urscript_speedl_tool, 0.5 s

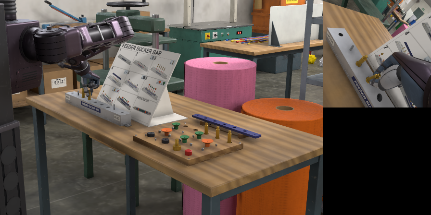R -305 478 1922, 0 100 0, 50 0 87, 1, tips 12 30 105, 13 50 105, 6 37 56, -8 35 50, -18 34 45. Base. Camera 550, 0 27 96, 100 0 0

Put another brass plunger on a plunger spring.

speedl(in_tool([0.000, 0.000, 0.000, 0.00, 0.00, 0.00]), a=5)
rq_move(216)
set_thumb([-0.003, -0.026, 0.003])
set_index([-0.004, 0.025, 0.004])
set_middle([0.000, 0.000, 0.003])
set_ring([0.000, 0.000, 0.003])
set_little([0.000, 0.000, 0.002])
set_base([0.000, 0.000, 0.000])
